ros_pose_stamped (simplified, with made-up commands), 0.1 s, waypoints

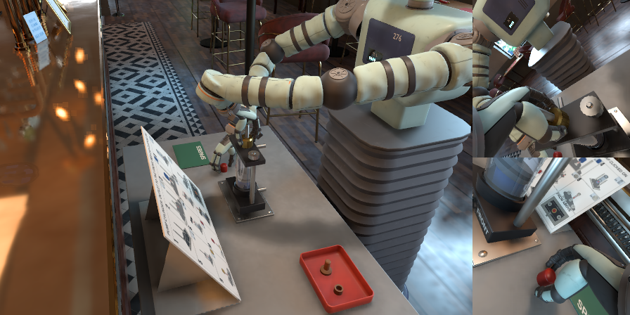R 500 -163 17, 0 1 -100, 94 33 0, 38, tips 13 14 104, 20 64 105, 6 65 105. L 480 -2 218, 0 -1 -100, 94 34 0, 28, tips 14 -19 104, 21 -59 105, 4 -59 105. Base. Camera 783 818 750, -26 -78 -56, -95 31 1
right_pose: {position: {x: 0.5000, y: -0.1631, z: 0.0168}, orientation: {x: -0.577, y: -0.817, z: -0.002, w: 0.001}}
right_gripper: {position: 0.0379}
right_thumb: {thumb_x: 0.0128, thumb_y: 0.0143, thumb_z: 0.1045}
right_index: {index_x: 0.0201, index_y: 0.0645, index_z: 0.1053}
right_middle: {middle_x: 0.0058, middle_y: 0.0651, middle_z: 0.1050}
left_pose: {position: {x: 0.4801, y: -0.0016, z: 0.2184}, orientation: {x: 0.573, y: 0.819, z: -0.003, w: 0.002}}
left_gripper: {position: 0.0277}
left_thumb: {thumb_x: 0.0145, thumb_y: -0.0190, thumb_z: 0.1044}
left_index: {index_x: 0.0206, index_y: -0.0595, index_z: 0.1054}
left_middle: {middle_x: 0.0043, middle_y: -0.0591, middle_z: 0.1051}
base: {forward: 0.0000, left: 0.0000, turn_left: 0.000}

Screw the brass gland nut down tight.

right_pose: {position: {x: 0.4998, y: -0.1634, z: 0.0172}, orientation: {x: -0.577, y: -0.817, z: 0.002, w: 0.002}}
right_gripper: {position: 0.0380}
right_thumb: {thumb_x: 0.0129, thumb_y: 0.0143, thumb_z: 0.1045}
right_index: {index_x: 0.0200, index_y: 0.0649, index_z: 0.1053}
left_pose: {position: {x: 0.4796, y: -0.0015, z: 0.2192}, orientation: {x: 0.560, y: 0.828, z: -0.002, w: 0.001}}
left_gripper: {position: 0.0301}
left_thumb: {thumb_x: 0.0146, thumb_y: -0.0174, thumb_z: 0.1045}
left_index: {index_x: 0.0207, index_y: -0.0614, index_z: 0.1055}
left_middle: {middle_x: 0.0045, middle_y: -0.0610, middle_z: 0.1054}
base: {forward: 0.0003, left: 0.0005, turn_left: 0.000}
